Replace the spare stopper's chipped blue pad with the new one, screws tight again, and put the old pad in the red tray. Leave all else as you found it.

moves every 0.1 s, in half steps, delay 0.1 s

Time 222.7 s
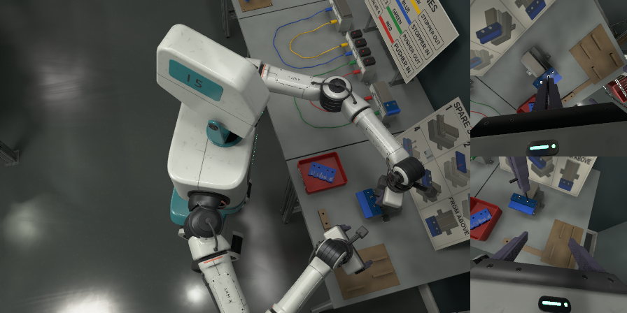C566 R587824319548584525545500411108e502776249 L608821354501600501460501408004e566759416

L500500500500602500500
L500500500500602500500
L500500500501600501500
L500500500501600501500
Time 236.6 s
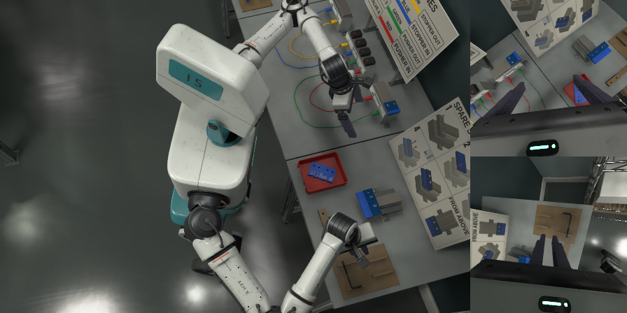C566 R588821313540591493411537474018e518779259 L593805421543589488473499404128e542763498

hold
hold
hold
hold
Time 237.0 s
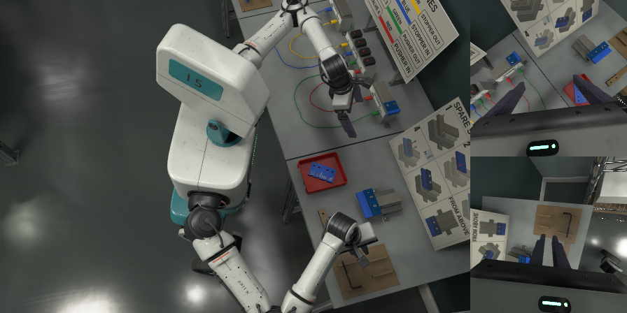C566 R588821313540591493411537474018e518779259 L593805421543589488473499404128e542763498

hold
hold
hold
hold
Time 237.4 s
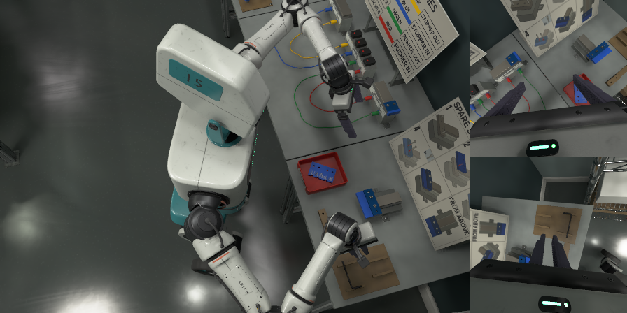C566 R588821313540591493411537474018e518779259 L593805421543589488473499404128e542763498

done
